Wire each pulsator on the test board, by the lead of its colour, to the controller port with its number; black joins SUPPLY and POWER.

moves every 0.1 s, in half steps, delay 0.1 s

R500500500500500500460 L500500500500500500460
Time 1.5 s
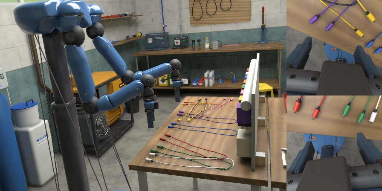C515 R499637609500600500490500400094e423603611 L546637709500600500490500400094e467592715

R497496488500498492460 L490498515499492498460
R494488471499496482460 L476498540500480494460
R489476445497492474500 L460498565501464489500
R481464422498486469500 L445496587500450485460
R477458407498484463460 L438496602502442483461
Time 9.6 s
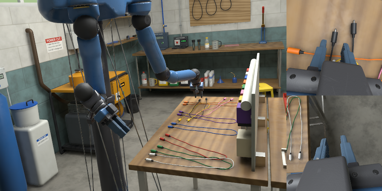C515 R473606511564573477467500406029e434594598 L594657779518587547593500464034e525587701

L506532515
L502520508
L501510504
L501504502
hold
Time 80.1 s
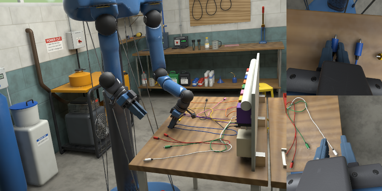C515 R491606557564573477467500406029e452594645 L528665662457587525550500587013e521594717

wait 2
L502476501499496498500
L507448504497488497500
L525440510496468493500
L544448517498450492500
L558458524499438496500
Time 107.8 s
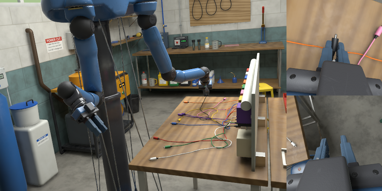C515 R448606519558573465449500414029e427594612 L606651767515586548596500471014e531589695

L478492390
L478494390
L480496389
L480496389500502500500
L480494389498508501500
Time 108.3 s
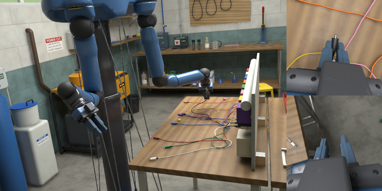C515 R448606519558573465449500414029e427594612 L601648737514586549596500472014e517593682

L480494387498518501500
L482494387500528500500
L482496387500534500500
L484496386498534501500
L484496386498534501500
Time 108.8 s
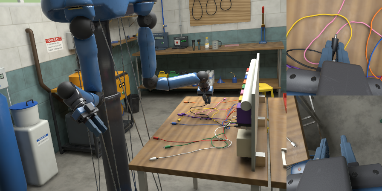C515 R448606519558573465449500414029e427594612 L595646706523586545589500454014e502594679

L484496386498534501500
L482498387498534501500
L481500385498534501500
L483500384498534501500
L483502384498534501500
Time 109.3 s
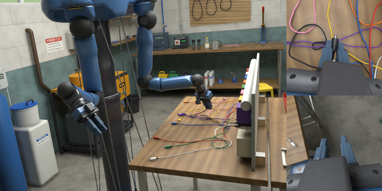C515 R448606519558573465449500414029e427594612 L591645675536586535570500428014e495593683

L481504385500534500500
L481506385500534500500
L483508382498534501500
L480508381498536501500
L481508383498536501500
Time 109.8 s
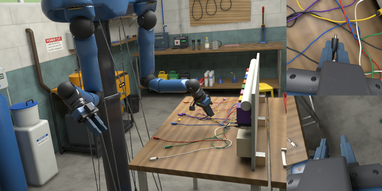C515 R448606519558573465449500414029e427594612 L586646644545586523544501410014e500594685

L479508383499534502500
L478508382499534502500
L481508383498534501500
L481506383498534501500
L479506383498534501500
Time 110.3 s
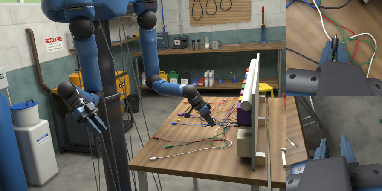C515 R448606519558573465449500414029e427594612 L581649612550587507513500401014e509594676

L477506384500534500500
L477506386500534500500
L481506385498534501500
L486508386499534502500
L500510392499532502500
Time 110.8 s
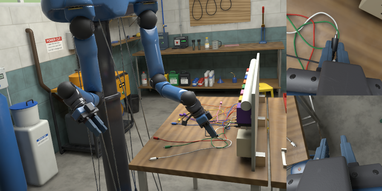C515 R448606519558573465449500414029e427594612 L575651581549586491481500402014e515591659

L513510403498528501500
L525510433500516500500
L532508464500506500500
L524504487
hold
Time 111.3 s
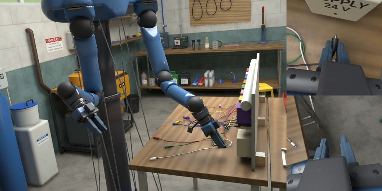C515 R448606519558573465449500414029e427594612 L580654559546587482462501407014e522585642

hold
L498498501
hold
hold
hold
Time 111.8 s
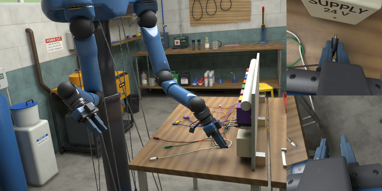C515 R448606519558573465449500414029e427594612 L580654559546587481462500407014e523584641

L498500501
L498498501
hold
hold
hold
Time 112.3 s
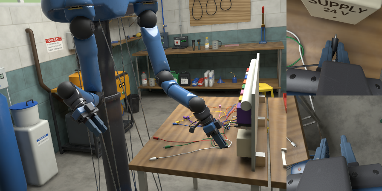C515 R448606519558573465449500414029e427594612 L580654559546587482462500407014e523584641

L515498502498502499500
L532498502
L535498499
L531498492
L524498489499500498500
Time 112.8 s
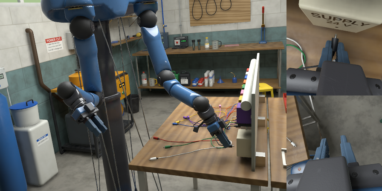C515 R448606519558573465449500414029e427594612 L586653559546586480461500408014e525584641

L518498491
L519500493
L522498490
L527496486
L533496483
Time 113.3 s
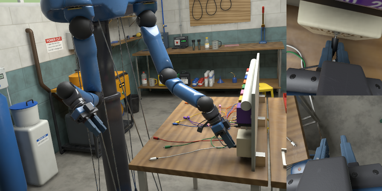C515 R447606519559573465449500414029e427594612 L590653557546587481461500408013e528581637

L531496483
L524496487
L511498493
L499500498
L498500499
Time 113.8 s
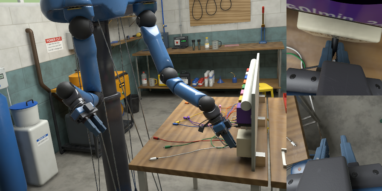C515 R448606519559573465449500414029e427594612 L591653557546587481462500408014e529580636

hold
hold
hold
L499500498500500500515
hold
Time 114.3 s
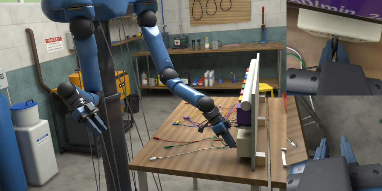C515 R448606519558573465449500414029e427594612 L591653557547586480462500408013e528581637

hold
hold
hold
hold
L499496502500500500506
